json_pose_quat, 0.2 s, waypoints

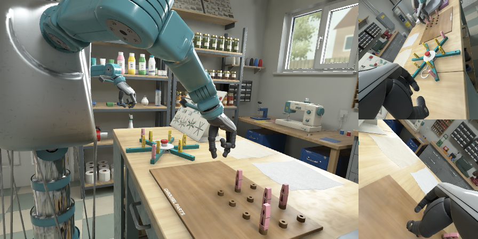R 396 -455 99, -4 1 -100, 98 -20 -4, 12, tips 16 27 124, 15 66 125, 6 43 74. L 377 164 153, 0 0 -100, -50 87 0, 6, tips 17 -31 107, 18 -62 108, 6 -44 74. Base. Camera -95 -855 316, 62 76 -19, 78 -62 5
{"right": {"position": [0.396, -0.455, 0.099], "rotation": [0.016, -0.774, -0.633, 0.012], "gripper": 0.012, "thumb": [0.016, 0.027, 0.124], "index": [0.015, 0.066, 0.125], "middle": [0.006, 0.043, 0.074]}, "left": {"position": [0.377, 0.164, 0.153], "rotation": [0.002, 0.259, -0.966, -0.001], "gripper": 0.006, "thumb": [0.017, -0.031, 0.107], "index": [0.018, -0.062, 0.108], "middle": [0.006, -0.044, 0.074]}, "base": [0.000, 0.000, 0.000]}

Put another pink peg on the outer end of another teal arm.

{"right": {"position": [0.397, -0.514, 0.098], "rotation": [0.015, -0.790, -0.612, 0.011], "gripper": 0.013, "thumb": [0.016, 0.028, 0.124], "index": [0.015, 0.067, 0.126], "middle": [0.006, 0.044, 0.074]}, "left": {"gripper": 0.007}}
